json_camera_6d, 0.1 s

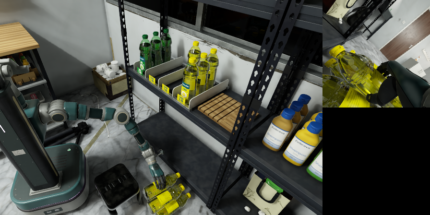R -7 503 1316, 7 97 21, 51 15 -85, 64, tips 17 9 125, 21 87 125, 4 88 125, -13 88 122, -27 86 110. Base. Camera 1360, 1 -77 -64
{"arm": {"position": [-0.007, 0.503, 1.316], "rotation": [0.855, -0.172, 0.489, 0.513, 0.147, -0.846], "gripper": 0.064, "thumb": [0.017, 0.009, 0.125], "index": [0.021, 0.087, 0.125], "middle": [0.004, 0.088, 0.125], "ring": [-0.013, 0.088, 0.122], "little": [-0.027, 0.086, 0.110]}, "base": [0.000, 0.000, 0.000]}

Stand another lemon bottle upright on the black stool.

{"arm": {"position": [0.008, 0.457, 1.289], "rotation": [0.862, -0.195, 0.469, 0.496, 0.127, -0.859], "gripper": 0.049, "thumb": [0.018, 0.048, 0.115], "index": [0.021, 0.067, 0.123], "middle": [0.004, 0.076, 0.124], "ring": [-0.013, 0.083, 0.121], "little": [-0.027, 0.088, 0.110]}, "base": [0.000, 0.000, -0.001]}
